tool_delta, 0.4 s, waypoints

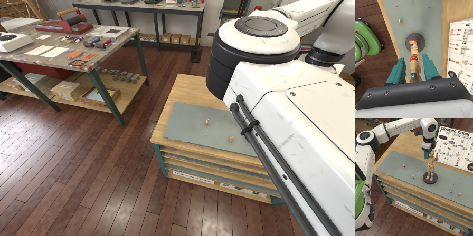R 386 290 326, 0 100 -1, 24 1 97, 42. Base. Camera 1419, 0 79 62, 100 0 0

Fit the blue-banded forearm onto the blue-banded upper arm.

R473500478500500500500 B500500500
